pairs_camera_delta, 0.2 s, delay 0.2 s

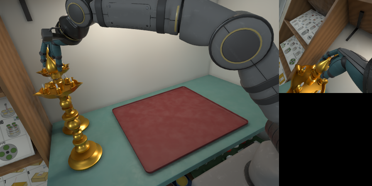R -265 -84 461, -31 82 49, -75 -53 40, 13, tips 0 20 105, 26 53 106, 6 37 59. Base. Camera 1378, -10 -88 -47

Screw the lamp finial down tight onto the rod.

position x=+0 y=+0 z=+0 rotation rx=+0.0 ry=+0.0 rz=+0.1 grip=-9 thumb thumb_x=+15 thumb_y=+10 thumb_z=-3 index index_x=-10 index_y=-10 index_z=-4 middle middle_x=+0 middle_y=+0 middle_z=+0 | base forward=+0 left=+0 turn_left=+0.0
